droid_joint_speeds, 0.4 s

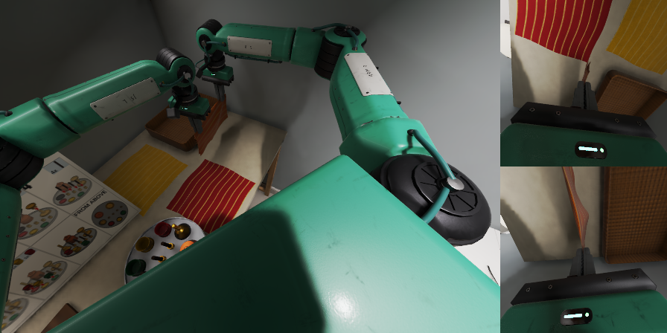R joints 93 38 -93 79 -88 88 -86, 696 -258 937, 0 0 -100, 80 60 0, 2. L joints 89 3 -89 80 -91 91 -152, 575 -109 937, 0 0 -100, 76 65 0, 2. Torso joints 583. Base. Head -32 57. Camera 116 -39 1360, 46 -29 -84, -53 -85 0

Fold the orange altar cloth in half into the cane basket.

[0.00, 0.00, 0.00, 0.00, 0.00, 0.00, 0.00, 1.00, 0.00, 0.00, 0.00, 0.00, 0.00, 0.00, 0.00, 1.00, 0.000, 0.000, 0.000, 0.000, 0.00, 0.00]
